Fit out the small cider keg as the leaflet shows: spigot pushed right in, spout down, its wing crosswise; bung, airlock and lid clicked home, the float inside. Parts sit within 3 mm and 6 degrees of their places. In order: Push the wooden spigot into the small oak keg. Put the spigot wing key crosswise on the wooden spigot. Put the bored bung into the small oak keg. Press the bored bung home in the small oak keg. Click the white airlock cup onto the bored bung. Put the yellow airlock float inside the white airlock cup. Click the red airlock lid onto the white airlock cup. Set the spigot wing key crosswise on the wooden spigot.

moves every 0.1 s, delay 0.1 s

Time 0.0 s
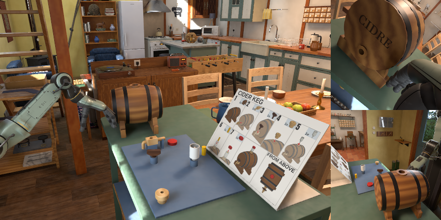C521 R419621512500600500590500543115t519487648i527625649m505626650r484626645e349603432

hold
Rm500498500
Ri497500500m500477498r500488501
Ri495500500m501448482r500451492
Ri493500499m502436455r502430465
Rm502455450r503442438
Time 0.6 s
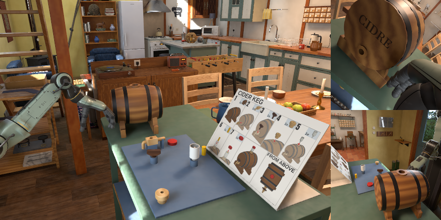C521 R419621512500600500590500543105t519487648i524625649m505598646r484606646e349603432

Rm502481465r503474446
Rm501496487r501495471
Rm500499493
Ri500501500m500500495
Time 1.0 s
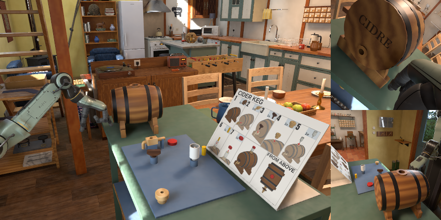C521 R419621512500600500590500543081t520487647i520621650m508553595r486548581e349603432

R501499497500497497500t500503501i500497500m500500496
R503497491501493493500t500507501i500493500
R506496487501490491500t500510501i500491500
R508496485501488489500t500511500i500491500
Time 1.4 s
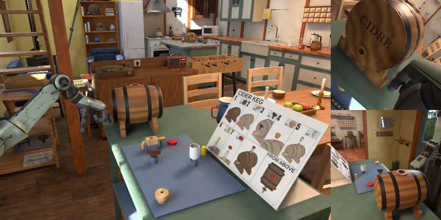C521 R421620510507600501586494550072t520492649i520615650m508553590r487548580e346603427

R510496485500486488500t500510500i500490500
R511497486500486489500t500510500i500490500
R513496487500486490500t500510500i500489500
R515496488499486490500t500511500i500490500
